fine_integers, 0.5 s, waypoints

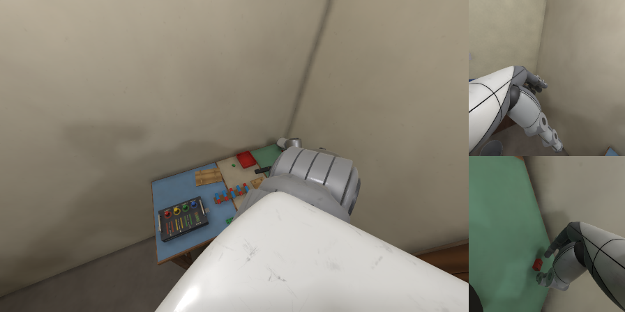R 224 -927 27, -17 -51 -84, 95 -32 0, 21, tips 14 25 134, 16 77 136, 7 47 80, -11 43 71. L 280 416 757, 50 -55 -67, -80 -59 -11, 104, tips 9 10 133, 25 -112 135, 7 -113 135, -11 -113 131. Base. Head -58 47. Camera 94 -68 822, 36 -57 -74, -84 -54 0
22445,-92711,2739,22240,15891,-6496,2063,1441,2508,13379,1638,7678,13594,700,4706,7978,-1090,4318,7128,27991,41585,75708,23360,-12422,11089,10370,876,994,13308,2488,-11245,13485,650,-11255,13532,-1133,-11314,13132,0,0,0,-10036,8281

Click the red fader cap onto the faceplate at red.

22456,-92643,1735,22196,15950,-6616,2065,1424,2438,13367,1623,7646,13591,618,4731,7912,-1090,4324,7116,27988,41590,75703,23347,-12410,11101,10370,877,989,13310,2488,-11248,13484,650,-11252,13532,-1133,-11314,13132,1,-3,-2,-10033,8281
